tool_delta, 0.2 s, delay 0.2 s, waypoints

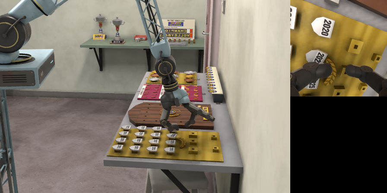R 152 595 1431, 26 96 1, 96 -26 12, 24, tips 0 -24 157, 30 122 159, 0 23 161, -30 125 157. Base. Camera 651, 0 30 95, 100 0 0

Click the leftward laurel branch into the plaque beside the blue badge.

R466498511498496522501t500499501i500502498m500500500r500500500 B501500500
